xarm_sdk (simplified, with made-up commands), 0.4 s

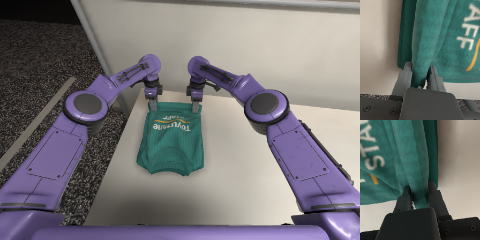R 619 -75 851, -17 1 -98, 98 -6 -17, 30. L 631 126 850, -18 1 -98, -98 7 18, 30. Base. Head 0 54. Camera 123 0 1441, 58 0 -81, 0 -100 0
right.set_servo_cartesian([618.6, -74.7, 850.9, -170.0, -0.2, 86.2])
right.set_gripper_position(275)
left.set_servo_cartesian([631.3, 125.6, 850.3, 169.9, 0.1, -93.9])
left.set_gripper_position(267)
base.move(0.0, 0.0, 0.0)
head.move(-0.1, 54.4)

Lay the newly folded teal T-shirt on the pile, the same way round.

right.set_servo_cartesian([635.7, -75.5, 854.1, -174.8, -0.1, 86.3])
right.set_gripper_position(546)
left.set_servo_cartesian([648.4, 124.2, 853.8, 174.6, -0.1, -93.8])
left.set_gripper_position(546)
head.move(-0.2, 54.4)
